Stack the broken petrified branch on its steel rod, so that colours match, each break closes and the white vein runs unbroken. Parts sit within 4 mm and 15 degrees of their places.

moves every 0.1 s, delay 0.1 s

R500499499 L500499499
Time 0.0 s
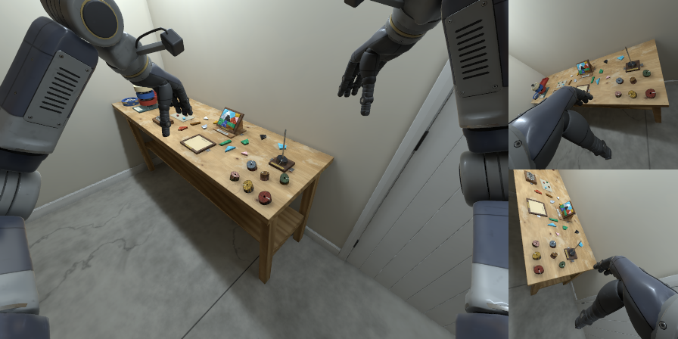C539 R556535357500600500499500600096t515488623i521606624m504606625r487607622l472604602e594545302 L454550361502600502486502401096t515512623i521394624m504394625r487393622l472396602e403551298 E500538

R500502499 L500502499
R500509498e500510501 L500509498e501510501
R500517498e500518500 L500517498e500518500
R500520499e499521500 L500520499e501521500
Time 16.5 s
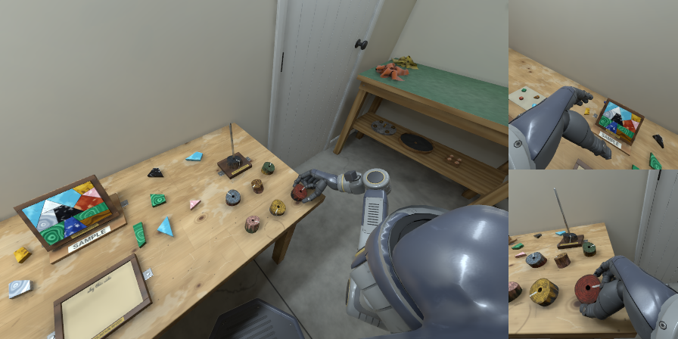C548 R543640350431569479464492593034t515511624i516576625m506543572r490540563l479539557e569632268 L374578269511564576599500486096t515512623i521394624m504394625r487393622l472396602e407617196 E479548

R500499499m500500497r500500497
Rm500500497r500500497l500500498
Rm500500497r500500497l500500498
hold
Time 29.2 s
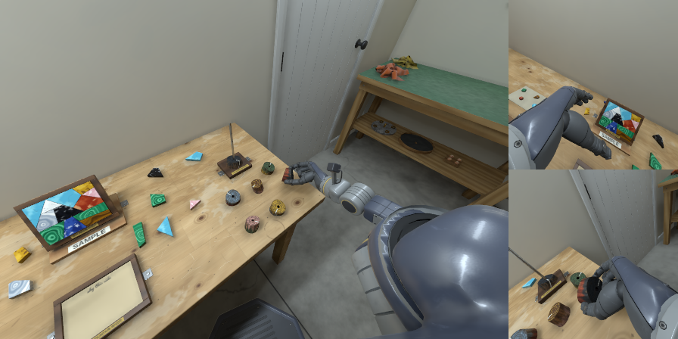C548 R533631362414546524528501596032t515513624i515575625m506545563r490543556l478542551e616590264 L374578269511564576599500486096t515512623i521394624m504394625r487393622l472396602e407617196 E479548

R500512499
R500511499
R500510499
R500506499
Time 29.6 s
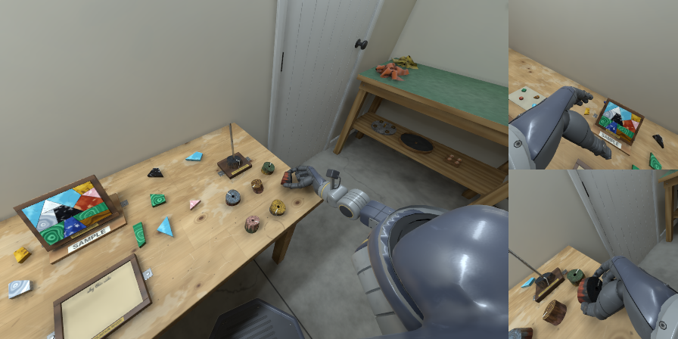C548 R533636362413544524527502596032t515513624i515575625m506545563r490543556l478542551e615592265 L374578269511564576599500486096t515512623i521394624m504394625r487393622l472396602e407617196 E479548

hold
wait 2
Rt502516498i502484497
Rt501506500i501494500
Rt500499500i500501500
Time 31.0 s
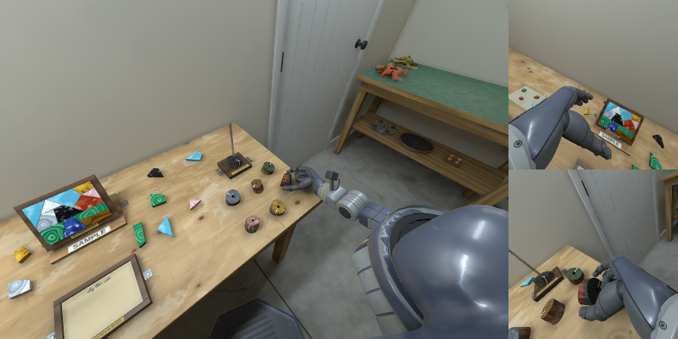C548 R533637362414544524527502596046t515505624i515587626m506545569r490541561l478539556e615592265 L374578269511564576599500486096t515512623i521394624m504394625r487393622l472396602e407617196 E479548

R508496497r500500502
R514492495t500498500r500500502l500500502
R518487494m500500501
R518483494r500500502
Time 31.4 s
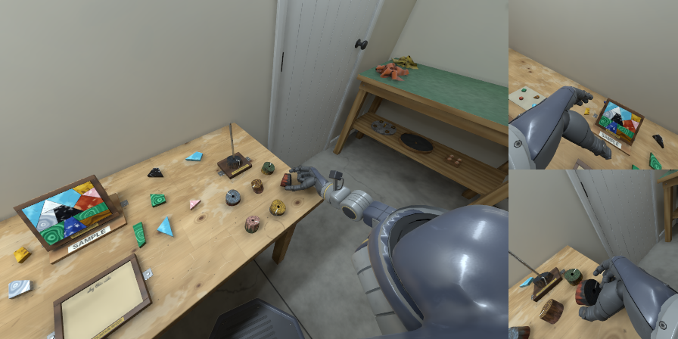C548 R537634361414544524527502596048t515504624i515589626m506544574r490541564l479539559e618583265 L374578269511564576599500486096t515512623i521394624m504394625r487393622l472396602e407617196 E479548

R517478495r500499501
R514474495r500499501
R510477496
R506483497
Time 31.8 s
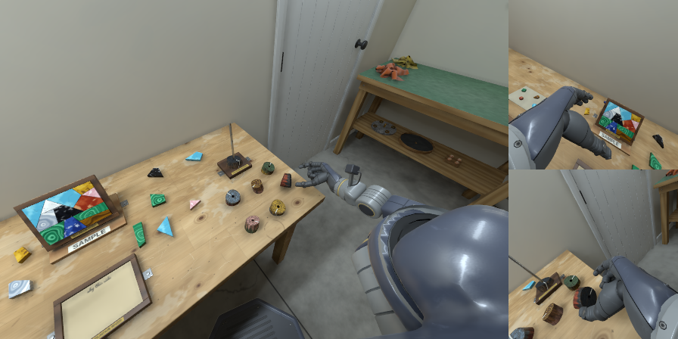C548 R544625359414544524527502596048t515504624i515589626m506544574r490540566l478539560e621568264 L374578269511564576599500486096t515512623i521394624m504394625r487393622l472396602e407617196 E479548

R503491499
hold
hold
R500500499
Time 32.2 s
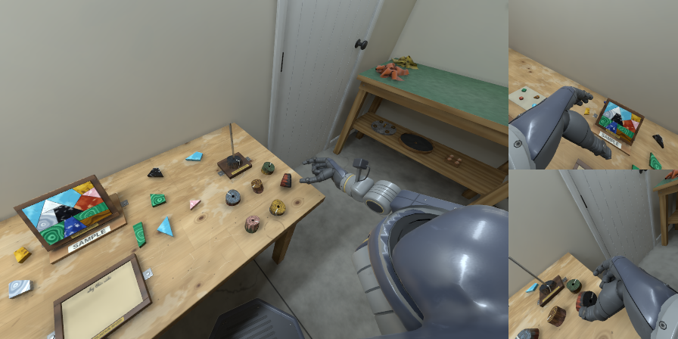C548 R545622359414544524527502596048t515504624i515589626m506544574r490540566l478539560e622565264 L374578269511564576599500486096t515512623i521394624m504394625r487393622l472396602e407617196 E479548

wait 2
R498499499499500496500t500499500i500502500
R496498500498500491500
R493497501497500487500
R491497502496499484500
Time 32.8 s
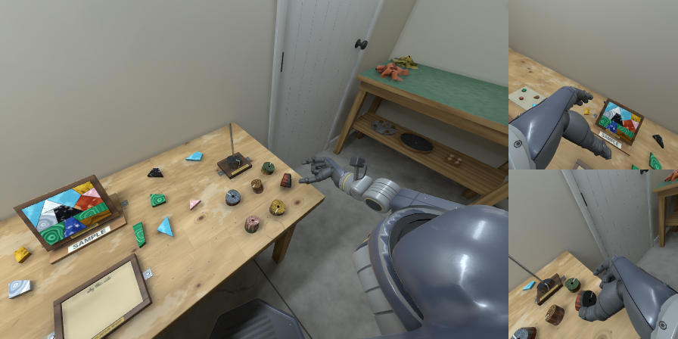C548 R544622359418552523527501596049t515503624i515591626m506544574r490540566l478539560e621567264 L374578269511564576599500486096t515512623i521394624m504394625r487393622l472396602e407617196 E479548

R490497502495499483500e499507512
R490497502495499482500e498504519
R491497502495499482500e498499524
R491498502495499482500e497491531
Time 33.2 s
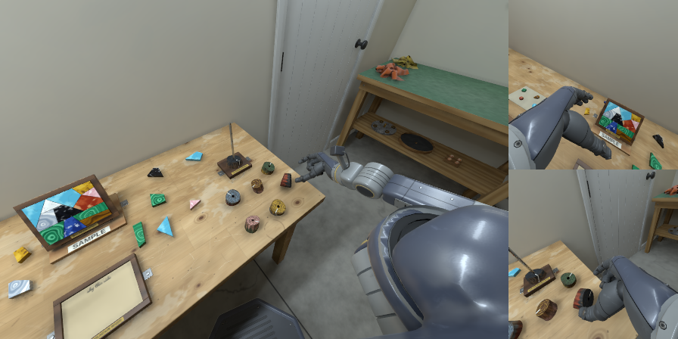C548 R540621360434573517526501597049t515503624i515591626m506544574r490540566l478539560e621569271 L374578269511564576599500486096t515512623i521394624m504394625r487393622l472396602e407617196 E479548

R490498501495499482500
R490498501496499482500
R490498502496499482500
R490498502495499482500
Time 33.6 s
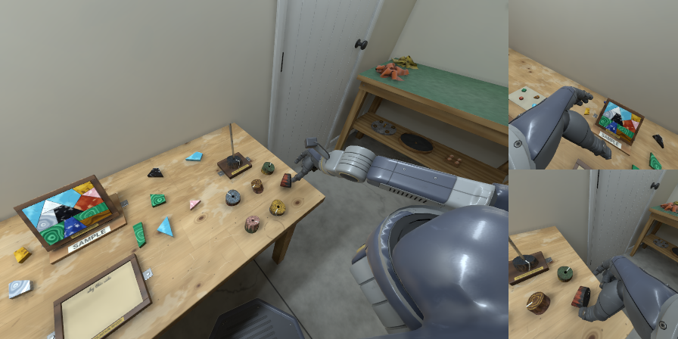C548 R537621360456589511525501597049t515503624i515591626m506544574r490540566l478539560e617562288 L374578269511564576599500486096t515512623i521394624m504394625r487393622l472396602e407617196 E479548

R490499502495499482500
R489499501496499483500e475477542
R490499501496499482500
R490499502496499482500
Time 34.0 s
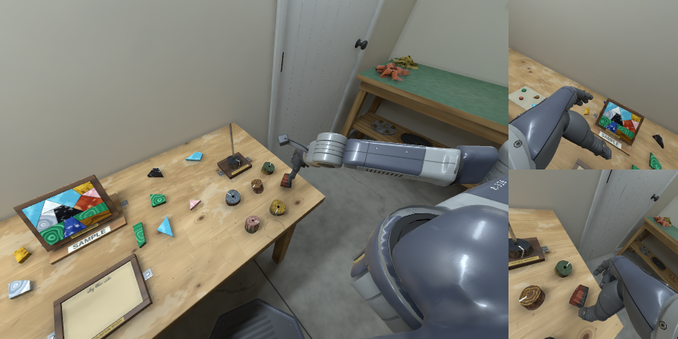C548 R533621361481598504524501597049t515503624i515591626m506544574r490540566l478539560e607552306 L374578269511564576599500486096t515512623i521394624m504394625r487393622l472396602e407617196 E479548

R489499502496499482500
R489499502496499482500
R490500502496499482500
R490500501496499482500e460488527
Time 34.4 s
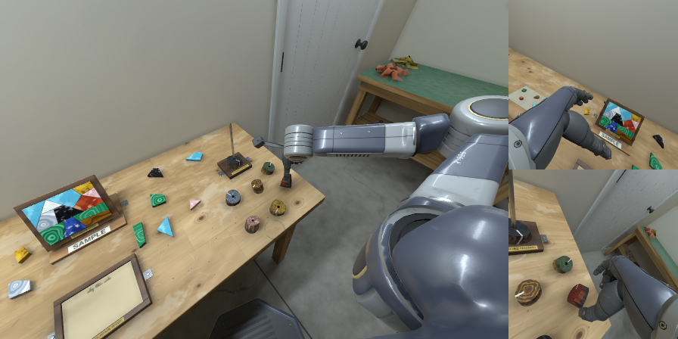C548 R530621362508600498522500597049t515503624i515591626m506544574r490540566l478539560e591547321 L374578269511564576599500486096t515512623i521394624m504394625r487393622l472396602e407617196 E479548

R490500501496499482500
R489500502496499482500
R489501502496499482500
R490501501496499482500
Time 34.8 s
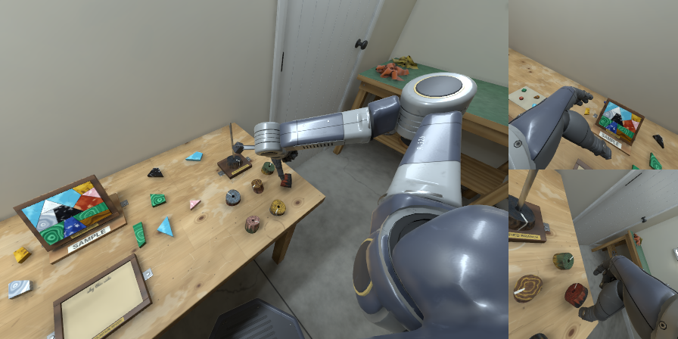C548 R526621363535593492521500598049t515503624i515591626m506544574r490540566l478539560e573544330 L374578269511564576599500486096t515512623i521394624m504394625r487393622l472396602e407617196 E479548

R491501501496499482500
R491501501497499483500
R491501501497499484500e461504508
R492500501497499486500e465503505
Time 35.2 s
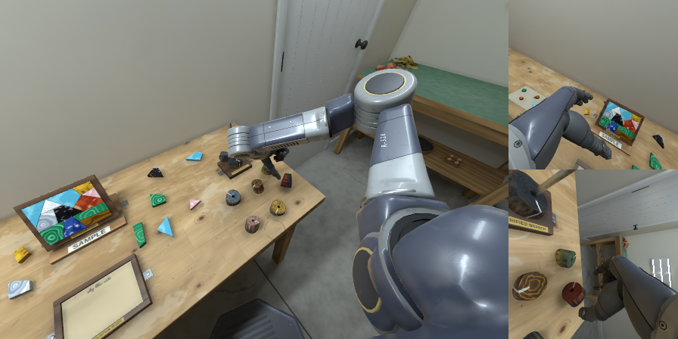C548 R523621363558580488520500598049t515503624i515591626m506544574r490540566l478539560e556546335 L374578269511564576599500486096t515512623i521394624m504394625r487393622l472396602e408617196 E479548

R494500501498500489500
R497501500499500493500
hold
hold
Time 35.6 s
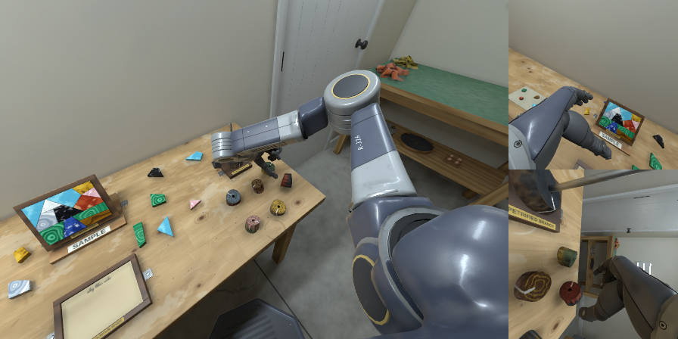C548 R521621364569571486519500598049t515503624i515591626m506544574r490540566l478539560e549547335 L374578268511564576599500486096t515512623i521394624m504394625r487393622l472396602e407617196 E479548

hold
hold
R505505499500499500500
R509511498
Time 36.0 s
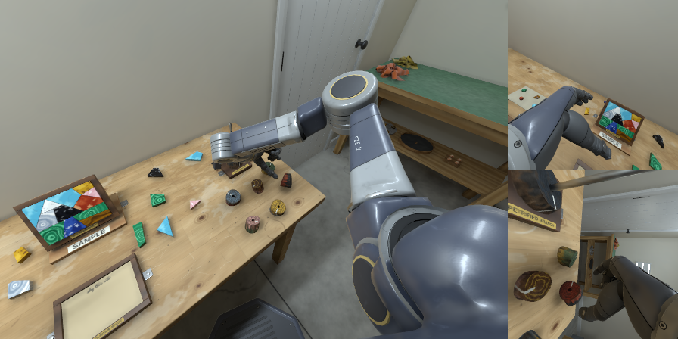C548 R521621364569571487519500598049t515503624i515591626m506544574r490540566l478539560e549548335 L374578268511564576599500486096t515512623i521394624m504394625r487393622l472396602e407617196 E479548

R511514497
R512514497
R512515497
R511515498
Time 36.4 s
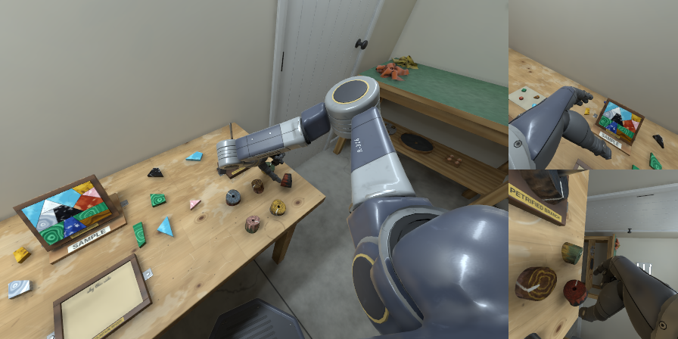C548 R526627363570571487519500598049t515503624i515591626m506544574r490540566l478539560e552551336 L374578268511564576599500486096t515512623i521394624m504394625r487393622l472396602e407617196 E479548

R511515498e504505500
R511515497
R509513497
R508511497
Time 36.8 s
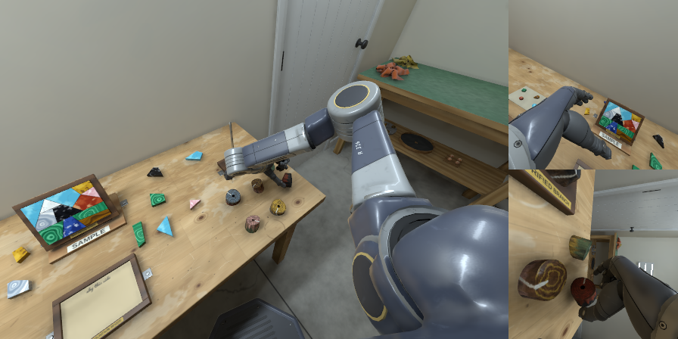C548 R530634362570571487519500598049t515503624i515591626m506544574r490540566l478539560e554553336 L374577268511564576599500486096t515512623i521394624m504394625r487393622l472396602e407616196 E479548

R505506498
hold
hold
Rt500505500i500497500
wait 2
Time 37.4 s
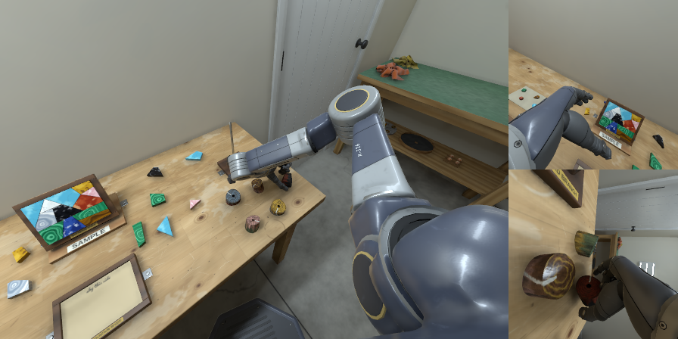C548 R531636362570571487519500598046t515505624i515589626m506544574r490540566l478539560e555554336 L374577269511564576599500486096t515512623i521394624m504394625r487393622l472396602e407616196 E479548

Rt500504500i500497500
Rt500504500
Rt500504500i500497500
Rt500504500i500497500
Ri500497500
Rt500498500i500497500
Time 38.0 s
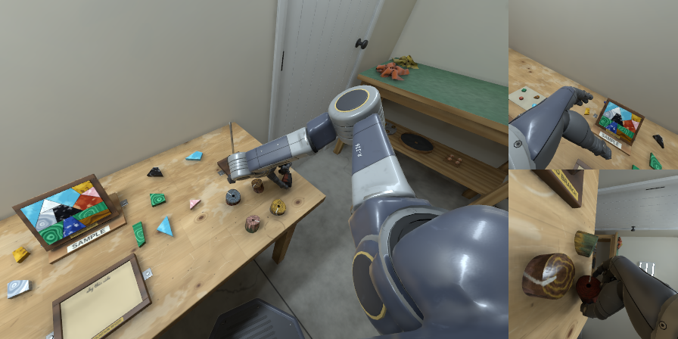C548 R531636362570571487519500598037t515512624i515584626m506544574r490540566l478539560e555554336 L374577269511564576599500486096t515512623i521394624m504394625r487393622l472396602e407616196 E479548

Ri500496500
Ri500496500
Ri500495500
Ri500494500
Ri500494500
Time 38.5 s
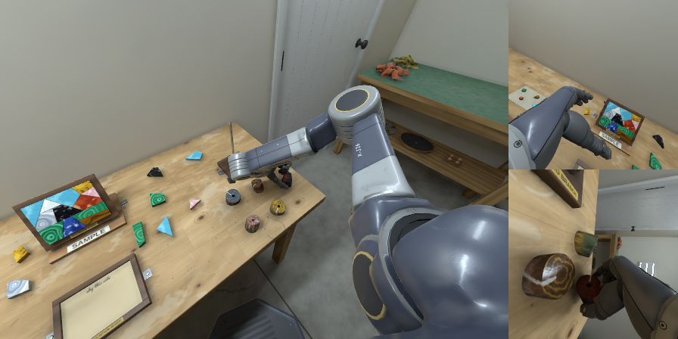C548 R531636362570571487519500598036t515510624i515577626m506544574r490540566l478539560e555554336 L374577269511564576599500486096t515512623i521394624m504394625r487393622l472396602e407616196 E479548

Ri500493500
Rt501505500i501495499
Rt501513499i502489497m500500498r500500498l501500498
Rt501521498i502482496m500500497r500500497
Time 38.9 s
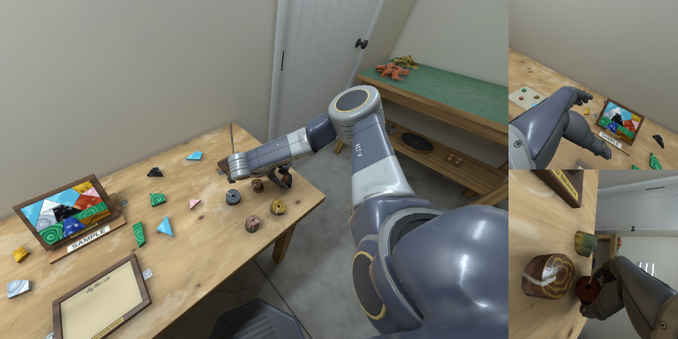C548 R531636362570571487519500598034t515510624i515574625m506544574r490540565l479539559e555554336 L374577268511564576599500486096t515512623i521394624m504394625r487393622l472396602e407616196 E479548

Rt501522497i502481495m500500497r500500497l501500497
Rt501523497i502480495m500500497r500500497
Rt501522497m500500497r500500497l501500497
Rm500500497r500500497
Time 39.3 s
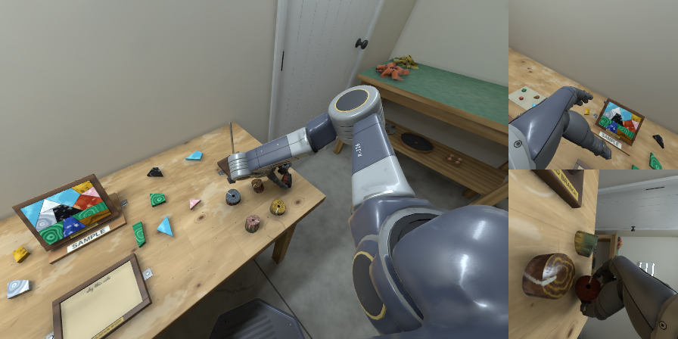C548 R531636362570571487519500598033t515511624i515573625m506544570r490540562l479539556e555554336 L374577269511564576599500486096t515512623i521394624m504394625r487393622l472396602e407616196 E479548

Rm500500497r500500497l500500498
R501494500500500501500m500500497r500501497l500500498
R502483500500501502500
R502476500501502506500m500500497r500501498l500501498
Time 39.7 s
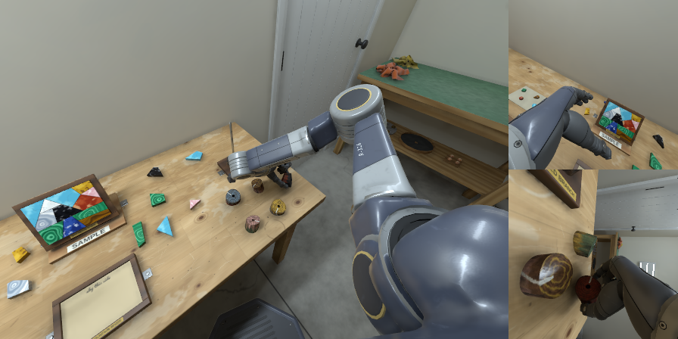C548 R531633362568572486519500598033t515511624i515573625m506544566r490541558l479539553e557552335 L374577268511564576599500486096t515512623i521394624m504394625r487393622l472396602e407616196 E479548

R502477499503504512500e522482494
R503483499504506515500e525485493
R504489499504506516500m500501498r499501499l500501499
R504494499505506517500
